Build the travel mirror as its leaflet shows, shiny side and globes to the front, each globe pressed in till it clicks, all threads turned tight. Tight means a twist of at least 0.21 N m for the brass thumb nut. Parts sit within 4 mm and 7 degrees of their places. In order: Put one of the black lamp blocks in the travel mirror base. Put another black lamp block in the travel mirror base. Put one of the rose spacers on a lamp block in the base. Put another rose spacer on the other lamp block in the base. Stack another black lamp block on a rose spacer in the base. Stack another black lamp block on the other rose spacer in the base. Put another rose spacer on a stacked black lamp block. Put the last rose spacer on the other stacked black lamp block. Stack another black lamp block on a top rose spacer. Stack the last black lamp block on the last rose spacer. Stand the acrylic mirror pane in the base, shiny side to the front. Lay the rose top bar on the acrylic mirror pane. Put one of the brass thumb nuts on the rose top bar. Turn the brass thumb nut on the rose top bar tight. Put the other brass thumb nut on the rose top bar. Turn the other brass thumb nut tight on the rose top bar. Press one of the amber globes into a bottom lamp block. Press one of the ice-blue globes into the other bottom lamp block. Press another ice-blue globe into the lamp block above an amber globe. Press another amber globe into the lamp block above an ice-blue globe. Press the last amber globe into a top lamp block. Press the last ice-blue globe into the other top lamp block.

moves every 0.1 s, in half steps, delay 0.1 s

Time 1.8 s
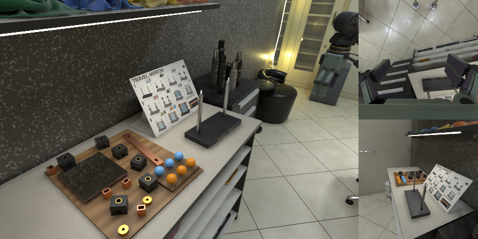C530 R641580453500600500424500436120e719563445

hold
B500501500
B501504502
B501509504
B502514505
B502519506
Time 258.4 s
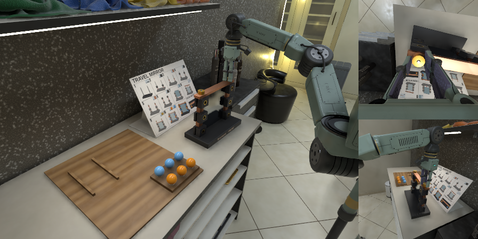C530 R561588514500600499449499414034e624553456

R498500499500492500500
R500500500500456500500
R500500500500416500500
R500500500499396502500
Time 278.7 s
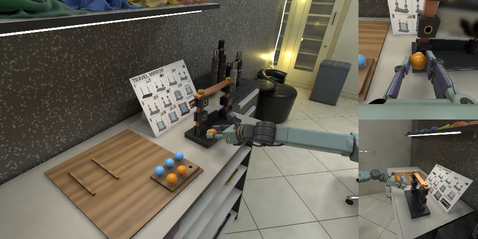C530 R538630452441543568572490569035e654597370

R512534529528478505500
R501532529524482505500
R491524527516488504500e488556504
R484518524508494501500e481538510
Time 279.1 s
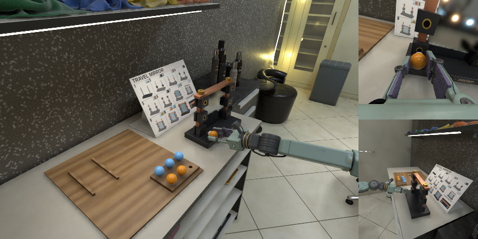C530 R540637458430528565562478576035e657610367

R488508514e485514509
Re494504504
R500500500
hold
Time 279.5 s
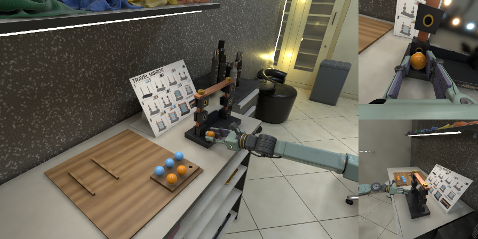C530 R538638461428526565561477576035e654615368

hold
R497500501
R491498505502502501500
R477498519
R466500530
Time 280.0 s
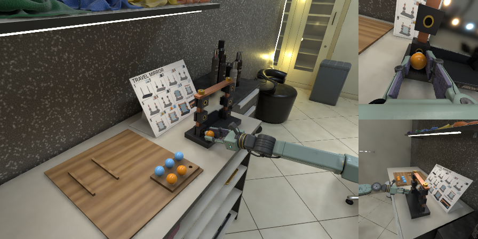C530 R537638462429525566561477575035e654616369

R477500521
R491500507
hold
hold
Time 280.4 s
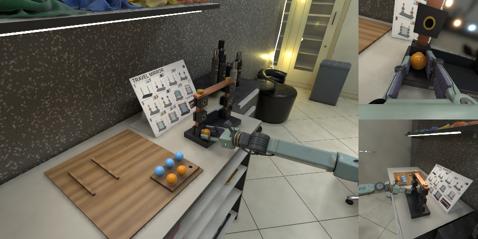C530 R533638465429526566561477575035e649616372

hold
R499500502
R503500499
hold
R503500499
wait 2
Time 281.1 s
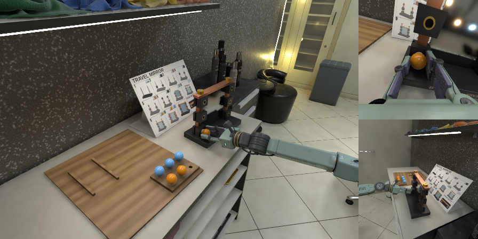C530 R533638465429525566561477575035e649617371

R503500499500500500513
hold
hold
hold
hold
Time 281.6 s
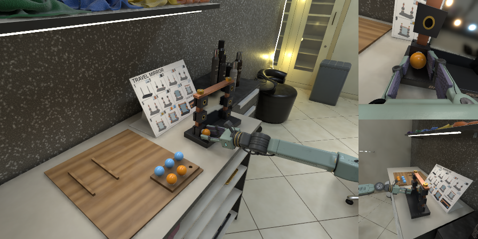C530 R534638465429525566561477575046e650616371

hold
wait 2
R518494483e520488489
R531488467501500498506
R529482456505500489500
